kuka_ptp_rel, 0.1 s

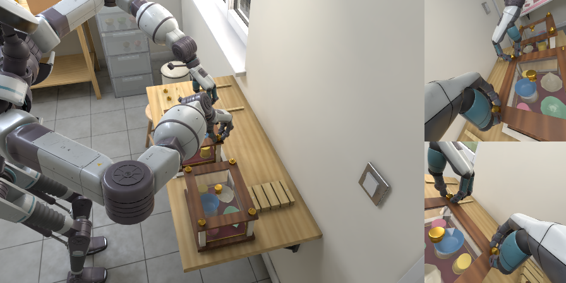R joints 115 49 -99 110 59 -54 50, 750 -118 166, 0 0 -100, 93 37 0, 14, tips 20 39 152, 34 75 154, 9 73 154. L joints 132 45 -122 104 91 -32 9, 748 115 168, 0 1 -100, -66 75 1, 14, tips 22 -41 153, 34 -76 154, 9 -75 154. Torso joints 461. Base. Camera 474 -1040 1067, 19 69 -70, 97 -25 1

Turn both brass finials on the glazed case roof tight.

R: PTP_REL {A1 -0.06, A2 -0.62, A3 0.31, A4 0.67, A5 -2.24, A6 -3.68, A7 6.28}
R: GRIP(0.1)
L: PTP_REL {A1 -4.05, A2 0.67, A3 5.82, A4 -1.95, A5 4.46, A6 -4.12, A7 -10.66}
L: GRIP(0.6)
SET_torso({t1 -1.2})
